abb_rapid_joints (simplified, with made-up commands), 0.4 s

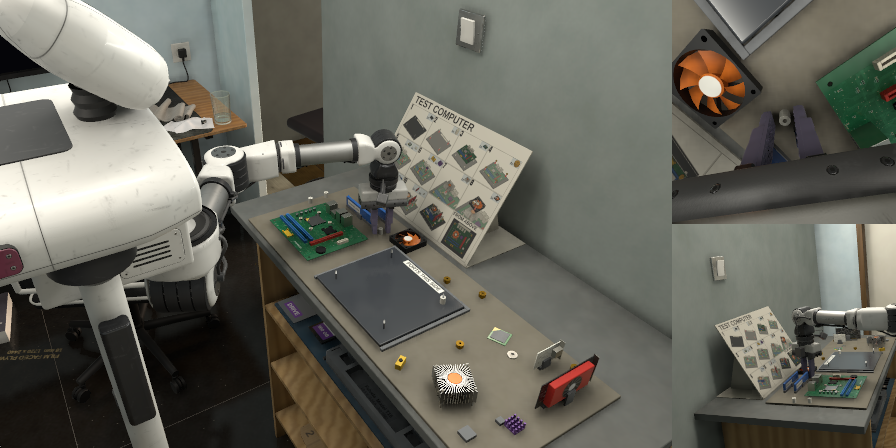R joints -63 91 89 83 89 91 93, 784 217 25, 0 0 -100, -92 39 0, 23. Torso joints 595. Base. Camera 84 -765 827, 42 72 -55, 86 -50 0
MoveAbsJ [-63.3,90.9,89.1,83.3,89.4,91.0,92.7], v10, fine, tool0;
g_MoveTo 22.7;
Set_torso [595.1];
Set_base [0.0,0.0,0.0];

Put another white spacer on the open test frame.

MoveAbsJ [-62.9,91.0,89.4,82.9,89.6,91.4,92.7], v10, fine, tool0;
g_MoveTo 15.7;
Set_base [-0.2,0.0,0.0];
